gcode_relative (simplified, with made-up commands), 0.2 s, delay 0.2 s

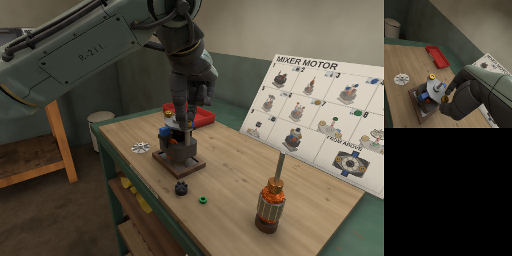R 650 82 159, -1 0 -100, 63 78 0, 13, tips 21 34 149, 22 77 150, 8 54 76, -14 51 67. Camera 524 -346 350, 27 86 -43, 96 -29 2

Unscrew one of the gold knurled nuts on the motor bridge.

G91 G1 X-0.6 Y-0.4 Z0.0 A0.4 B0.1 C-16.2 S13.0
M100 (index) -0.7 0.9 0.0
M100 (middle) 0.0 0.3 1.4
M100 (ring) 1.0 -1.0 3.9
